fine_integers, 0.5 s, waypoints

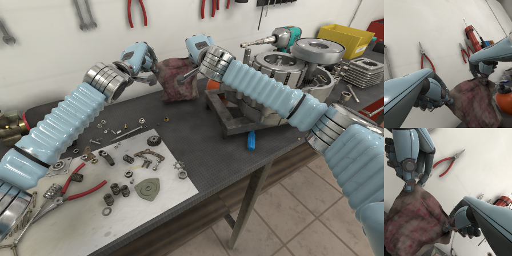R 756 -247 1076, 46 -20 -87, 88 -1 47, 0, tips 18 82 126, 18 95 128, 6 66 80, -10 63 67, -21 61 59. L 747 -110 1081, 35 -46 -81, -83 25 -50, 0, tips 17 -82 125, 17 -97 128, 6 -58 80, -9 -58 63, -21 -61 52. Head -19 41. Camera 126 -27 1357, 71 -24 -66, -32 -95 0
75634,-24667,107602,19269,18198,2791,0,1849,8170,12568,1788,9477,12849,641,6618,8005,-959,6346,6693,-2066,6103,5879,74687,-11032,108063,-16540,24514,-9499,0,1702,-8217,12539,1742,-9678,12816,560,-5843,8045,-949,-5758,6326,-2109,-6123,5236,-3248,7211

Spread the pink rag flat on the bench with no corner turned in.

75778,-25839,107680,19351,18004,2821,0,1658,8613,12390,1892,8861,12747,727,6791,7782,-1010,6342,6745,-1956,6101,5971,74685,-10971,108093,-16546,24507,-9502,0,1936,-10230,11638,2236,-7304,11850,638,-5810,7495,-985,-5760,6277,-2074,-6091,5265,-3248,7211
